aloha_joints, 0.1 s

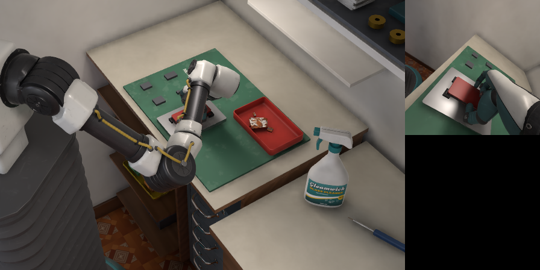R joints 4 45 101 77 -77 -44, 413 -346 926, -5 7 -100, 60 80 3, 27, tips 16 19 107, 16 76 108, 6 45 63, -10 43 56, -22 42 51. Torso joints 442. Base. Camera -760 -795 2172, 64 23 -73, 33 -94 -1
[0.077, 0.793, 1.763, 1.336, -1.351, -0.768, 0.28, 0.016, 0.019, 0.107, 0.016, 0.076, 0.108, 0.006, 0.045, 0.063, -0.010, 0.043, 0.056, -0.022, 0.042, 0.051, 0.442, 0.000, 0.000, 0.000]

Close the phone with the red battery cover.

[0.077, 0.792, 1.762, 1.335, -1.351, -0.768, 0.12, 0.016, 0.026, 0.105, 0.018, 0.067, 0.105, 0.006, 0.045, 0.063, -0.010, 0.043, 0.056, -0.022, 0.042, 0.051, 0.442, 0.000, 0.000, 0.000]
